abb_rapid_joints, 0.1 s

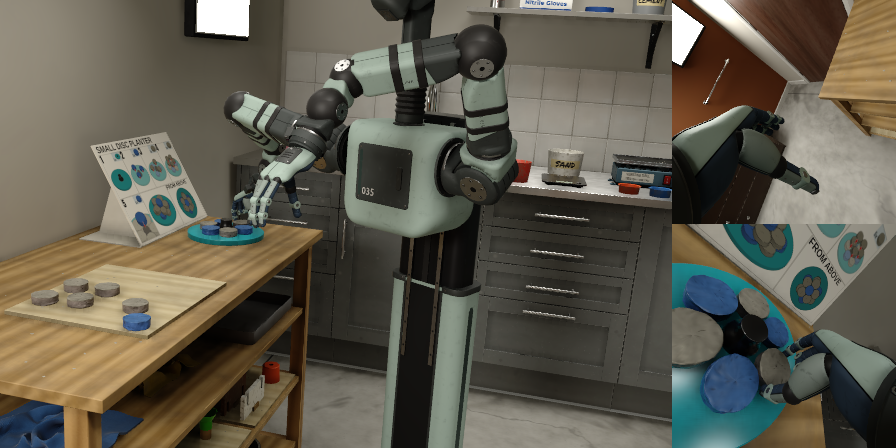R joints 147 73 -115 95 -56 25 4, -74 -683 36, 0 1 -100, 3 -100 -1, 30, tips 12 11 104, 13 69 105, 5 38 53, -8 36 47. L joints 146 17 54 107 56 -9 -4, 516 84 278, 0 0 -100, -100 0 0, 81, tips 13 10 103, 18 -89 104, 3 -89 105, -11 -90 102. Torso joints 722. Base. Camera 1334 951 549, -73 -65 -23, -68 73 6
T_ROB_R: MoveAbsJ [146.6,72.7,-114.9,95.2,-56.2,25.0,3.6], vmax, fine, tool0;
T_ROB_R: g_MoveTo 29.9;
T_ROB_R: Set_thumb [12.2,10.6,104.5];
T_ROB_R: Set_index [12.6,68.7,105.2];
T_ROB_R: Set_middle [5.5,37.6,53.0];
T_ROB_R: Set_ring [-8.3,35.7,47.1];
T_ROB_L: MoveAbsJ [145.6,17.5,53.9,106.6,56.3,-8.9,-4.0], vmax, fine, tool0;
T_ROB_L: g_MoveTo 80.6;
T_ROB_L: Set_thumb [12.6,10.3,103.3];
T_ROB_L: Set_index [17.8,-89.0,104.3];
T_ROB_L: Set_middle [3.4,-89.5,105.3];
T_ROB_L: Set_ring [-10.6,-90.1,102.1];
Set_torso [721.6];
Set_base [0.0,0.0,0.0];

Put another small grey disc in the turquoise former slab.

T_ROB_R: MoveAbsJ [146.7,72.6,-114.2,95.3,-55.5,24.9,3.6], vmax, fine, tool0;
T_ROB_R: g_MoveTo 28.2;
T_ROB_R: Set_thumb [12.2,9.6,104.5];
T_ROB_R: Set_index [12.6,69.7,105.2];
T_ROB_R: Set_middle [5.5,37.6,52.9];
T_ROB_R: Set_ring [-8.3,35.8,47.0];
